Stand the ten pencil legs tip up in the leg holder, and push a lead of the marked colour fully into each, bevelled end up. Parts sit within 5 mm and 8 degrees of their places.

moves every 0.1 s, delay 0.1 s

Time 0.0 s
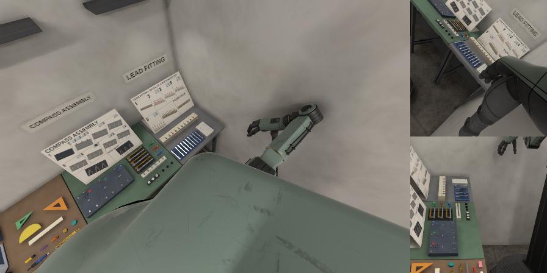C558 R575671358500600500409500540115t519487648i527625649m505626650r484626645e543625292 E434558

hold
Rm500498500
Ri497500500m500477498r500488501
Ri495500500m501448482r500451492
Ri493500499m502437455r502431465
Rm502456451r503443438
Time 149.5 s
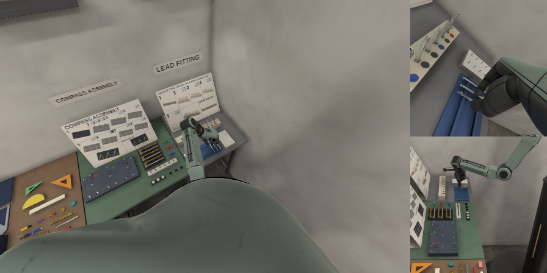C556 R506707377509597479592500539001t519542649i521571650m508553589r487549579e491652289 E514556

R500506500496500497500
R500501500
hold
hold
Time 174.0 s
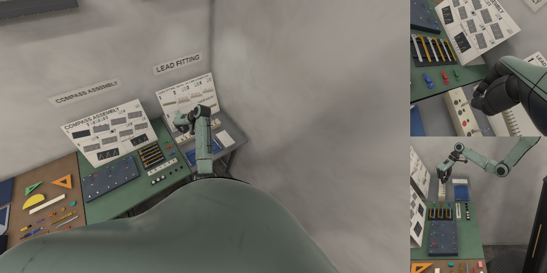C556 R462686388497600510410494543000t519546648i522565650m508554576r487552567e498651291 E514556

R504501501500531500500
R504501502501531499500
R504500503501530499500
R504500503500530499500
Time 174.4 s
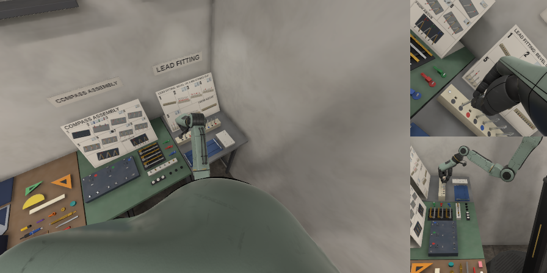C556 R464687389502600509440494580000t519546648i522565650m508554576r487552567e496656281 E514556

R504501503500531499500
R504501503500531499500
R504500503500530499500
R503500504500530499500
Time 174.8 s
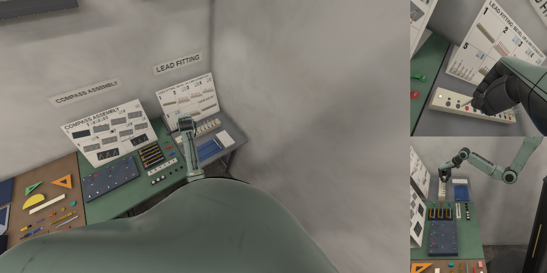C556 R467687390506600507483494598000t519546648i522565650m508554576r487552567e492657277 E514556

R503501505500531499500
R503501505500531499500
R502500506500531499500
R501500506499531499500
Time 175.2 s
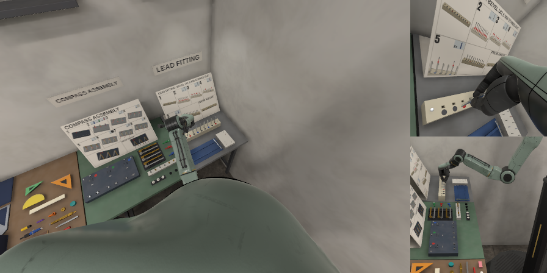C556 R468687392508600504529493595000t519546648i522565650m508554576r487552567e487655281 E514556

R501500506499531499500
R501501506499530499500
R502500506499530499500
R502499505499528499500
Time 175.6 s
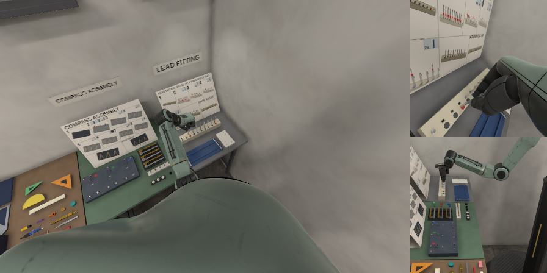C556 R469687394509600500569494572000t519546648i522565650m508554576r487552567e480649292 E514556

R501500504499523499500
R501503503499515499500
R501504502499508500500
R501503500
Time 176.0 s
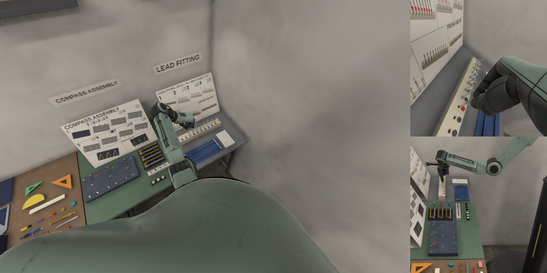C556 R470687396509600497590493544000t519546648i522565650m508554576r487552567e474640302 E514556

R500501500500501500500t503510498
hold
hold
hold
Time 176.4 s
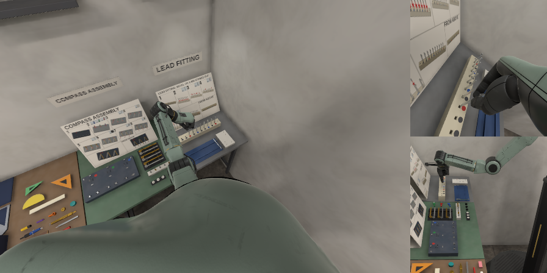C556 R470688396509600496591494541000t520546649i522565650m508554576r487552567e474639304 E514556

R500501500
R501503500
R500505500
R500506501
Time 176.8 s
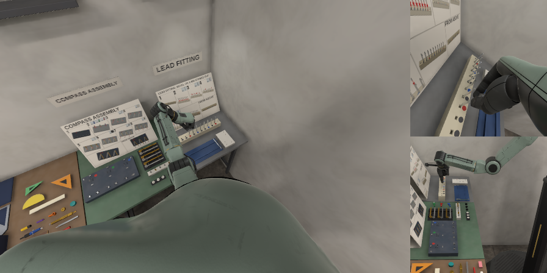C556 R470689396509600496591494541000t520546649i522565650m508554576r487552567e474640304 E514556

R500505501
R500503500
hold
hold
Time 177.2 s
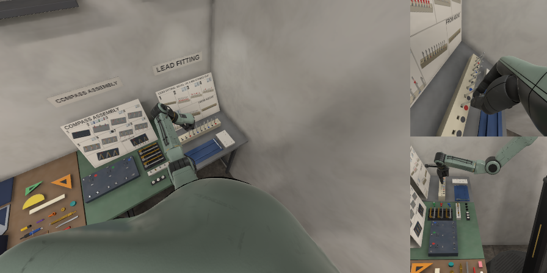C556 R470691396509600496591494541000t520546649i522565650m508554576r487552567e474639304 E514556

hold
R501500499
R501501499
R501504499
R500507499502500501500
